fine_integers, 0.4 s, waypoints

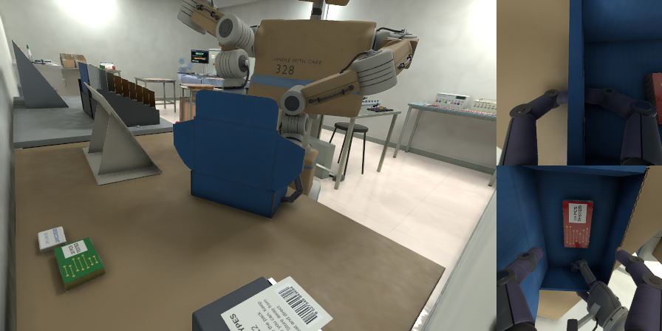R 423 -83 116, 0 14 -99, -100 -4 0, 95, tips 0 -56 146, 0 56 146. L 434 54 9, 57 6 -82, 4 -100 -4, 4, tips 0 12 129, 0 -9 130. Base. Camera 1021 178 352, -87 -33 -38, -39 92 8
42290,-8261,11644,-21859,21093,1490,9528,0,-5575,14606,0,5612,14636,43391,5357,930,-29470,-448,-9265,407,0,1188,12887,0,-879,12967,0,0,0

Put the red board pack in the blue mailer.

42306,-8263,11599,-21884,21105,1512,9430,0,-5568,14610,0,5517,14636,43491,5392,892,-29447,-471,-9291,11,0,39,12238,0,1071,11518,121,-112,142
